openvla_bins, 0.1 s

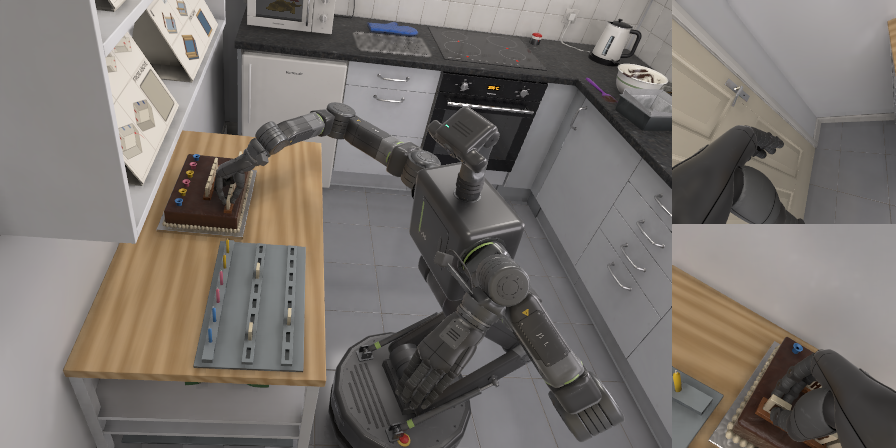R -313 -74 1421, -17 87 47, -98 -10 -16, 5, tips 15 36 125, 24 57 126, 7 55 126, -10 43 56, -22 42 51. L 159 267 871, -13 75 65, 74 -36 56, 96, tips 15 12 123, 21 -106 124, 4 -106 125, -13 -107 122, -28 -104 102. Base. Camera 999, 12 -76 -64

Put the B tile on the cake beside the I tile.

128 128 128 128 128 128 17 128 128 128 128 128 128 128 129 128 128 128 128 128 128 128 128 128 128 128 128 128 255 128 128 128 128 128 128 128 128 128 128 128 128 128 128 128 128 128 128
